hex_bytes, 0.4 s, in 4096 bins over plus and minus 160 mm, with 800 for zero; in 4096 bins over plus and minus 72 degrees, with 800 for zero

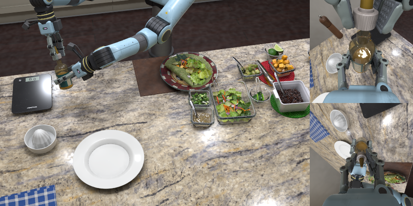R -378 1026 1186, 17 91 -38, 16 35 92, 26. L -375 1117 1154, -81 58 10, 32 30 90, 49. Camera 2192, 0 74 68, 100 0 0

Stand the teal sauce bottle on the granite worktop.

7FF802829800800800FEE80080080080080080093F
